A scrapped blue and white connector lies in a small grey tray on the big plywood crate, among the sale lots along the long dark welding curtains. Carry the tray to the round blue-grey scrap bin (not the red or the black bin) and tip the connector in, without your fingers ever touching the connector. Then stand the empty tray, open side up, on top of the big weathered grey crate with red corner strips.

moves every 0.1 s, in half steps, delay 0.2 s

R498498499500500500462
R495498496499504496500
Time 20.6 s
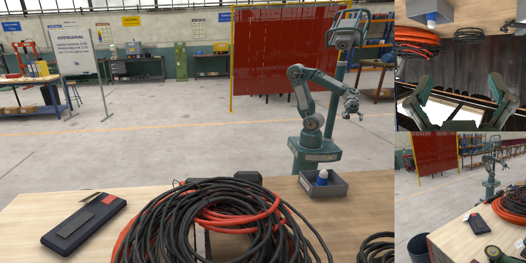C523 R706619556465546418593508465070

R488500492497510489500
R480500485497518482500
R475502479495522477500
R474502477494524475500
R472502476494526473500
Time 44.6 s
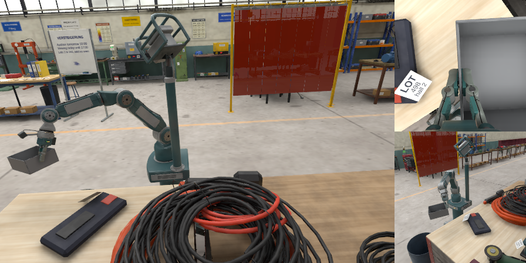C523 R317627476481587454412505547002

R530568430502488507500
R524582447499490504500
R519592462499490502500
R513596475500492500500
R511594487500494500500
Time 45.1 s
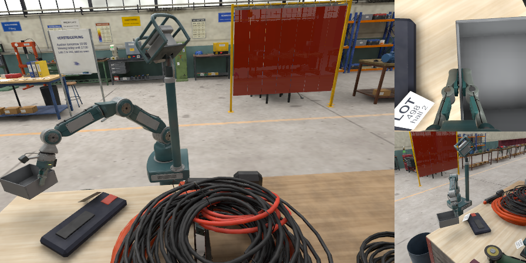C523 R324648458481587455407498536002

R508578494500496500500
R504562499
R502542501499498502500
R501530503
R501518503
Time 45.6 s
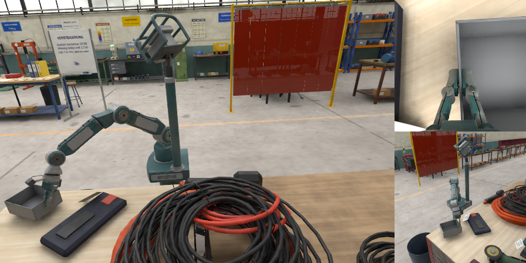C523 R326669455483587454405499532002

R501514503
R503506503
hold
hold
hold
R501496503
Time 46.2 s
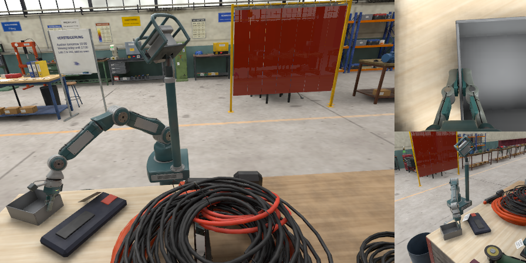C523 R326673455483587454405499532002

hold
hold
hold
R501496503500500500516
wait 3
R504488506500500500540
R509468518500500500540
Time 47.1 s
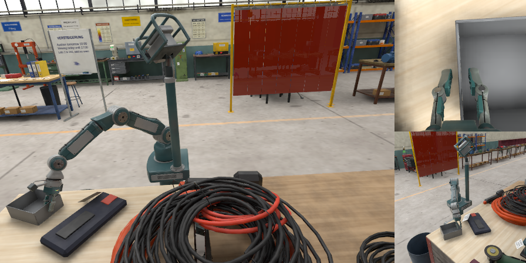C523 R326673455483587454405499532022

R511446529500500500540
R515424539500500500526
R517410544
R517404544
R517414539
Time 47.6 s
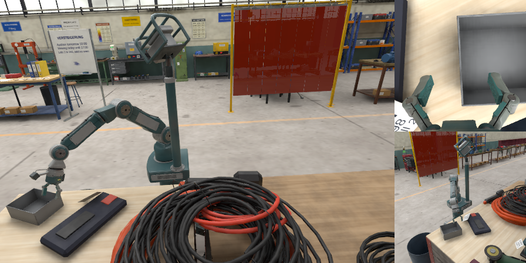C523 R329657463483587454405499532070

R513432530
R508454520
R504476512
R503490505
hold
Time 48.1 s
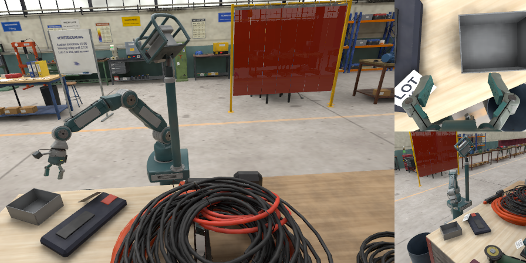C523 R331642470483587454405499532070

hold
hold
hold
hold
hold
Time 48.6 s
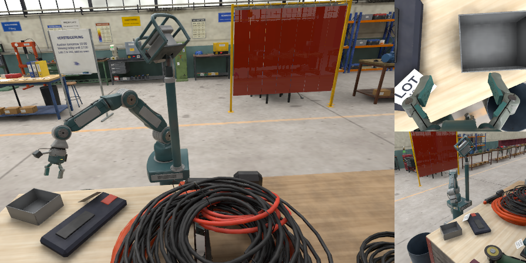C523 R331642469483587454405499532070

hold
hold
hold
hold
hold
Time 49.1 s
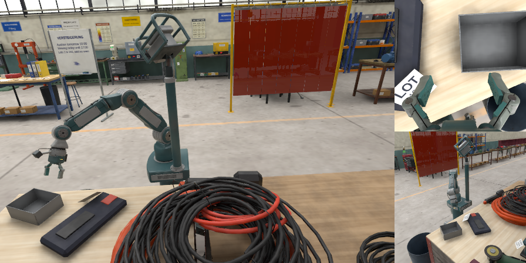C523 R331642469483587454405499532070

done
